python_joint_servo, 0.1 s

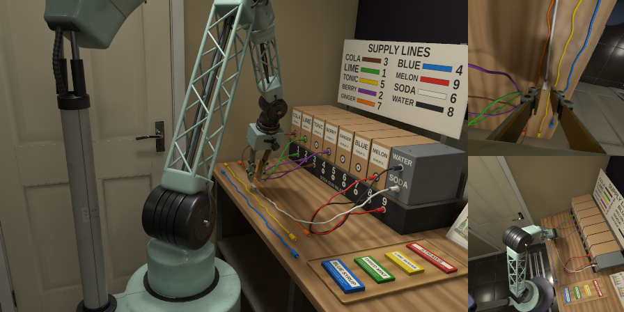R joints 47 25 125 44 23 -90, 549 -417 68, 34 3 -94, -7 100 0, 25. Torso joints 24. Base. Camera -791 156 638, 89 -32 -32, -33 -94 2
arm.servo_j([0.813, 0.435, 2.188, 0.762, 0.396, -1.574])
arm.gripper.move(0.025)
torso.move(0.024)
base.move(0.000, 0.000, 0.000)

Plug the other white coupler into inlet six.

arm.servo_j([0.796, 0.430, 2.210, 0.793, 0.341, -1.595])
